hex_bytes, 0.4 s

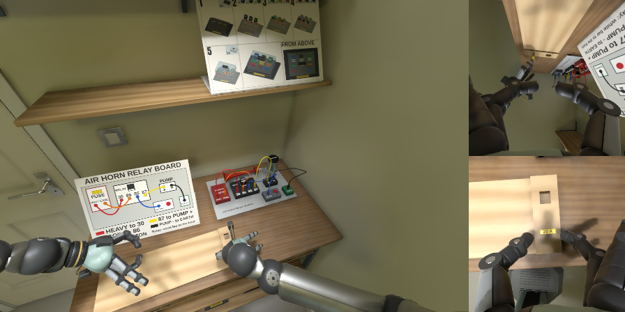R -7 715 319, -12 86 49, 94 -5 33, 38, tips 0 -29 145, 23 101 131, 0 27 147, -23 103 129. L -286 604 262, 67 66 33, -43 -1 90, 21, tips 0 21 129, 23 -103 129, 0 -18 130, -23 -102 129. Base. Camera 792, 0 64 77, 100 0 0

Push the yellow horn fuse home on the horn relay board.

7697F69C5800800800B27800800800800800800800800800800800800800800800800800800D4C800800800800800800800800800800800800800800800
